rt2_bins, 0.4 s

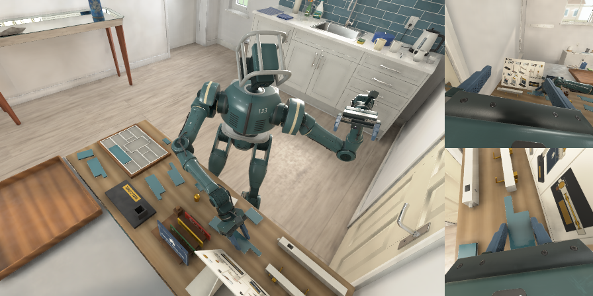R 628 90 50, 34 60 -73, 87 -50 0, 49. L 324 380 455, 95 -32 -7, -32 -93 -18, 110. Base. Camera 1035 14 936, -71 -9 -70, -22 97 9

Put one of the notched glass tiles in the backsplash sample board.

0 128 128 173 128 128 128 161 128 128 128 128 128 128 0 128 128 128
